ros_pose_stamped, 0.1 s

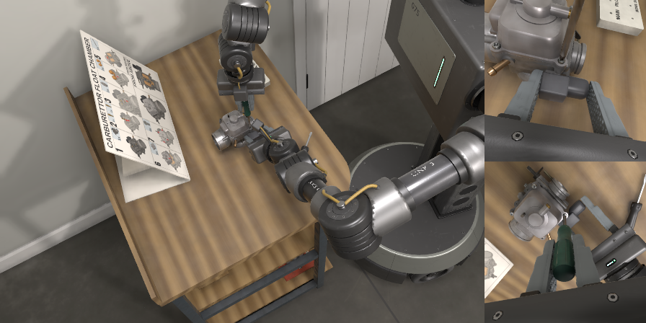R 538 -98 967, 0 0 -100, -95 31 0, 18. L 523 -86 834, 19 -79 -58, -97 -24 0, 50. Base. Camera 623 654 1989, -3 -50 -86, -96 26 -12
right_pose: {position: {x: 0.5380, y: -0.0979, z: 0.9668}, orientation: {x: -0.586, y: 0.810, z: -0.001, w: 0.000}}
right_gripper: {position: 0.0181}
left_pose: {position: {x: 0.5232, y: -0.0860, z: 0.8336}, orientation: {x: 0.698, y: -0.548, z: 0.362, w: 0.284}}
left_gripper: {position: 0.0503}
base: {forward: 0.0000, left: 0.0000, turn_left: 0.000}

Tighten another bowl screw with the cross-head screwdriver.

right_pose: {position: {x: 0.5372, y: -0.0978, z: 0.9656}, orientation: {x: -0.709, y: 0.705, z: 0.000, w: 0.000}}
right_gripper: {position: 0.0131}
left_pose: {position: {x: 0.5233, y: -0.0862, z: 0.8335}, orientation: {x: 0.699, y: -0.548, z: 0.363, w: 0.283}}
left_gripper: {position: 0.0409}
